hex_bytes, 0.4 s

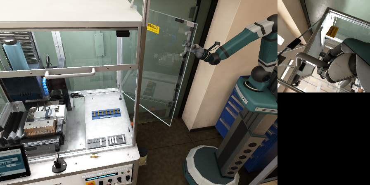R 289 364 917, -62 -44 -66, -73 0 68, 0, tips 16 49 121, 21 57 123, 5 44 123. Base. Camera 1958, 4 62 79, 100 -7 0

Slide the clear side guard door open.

A5391D35E65187B725FFF8008008008008008008097DD7F38018007FD
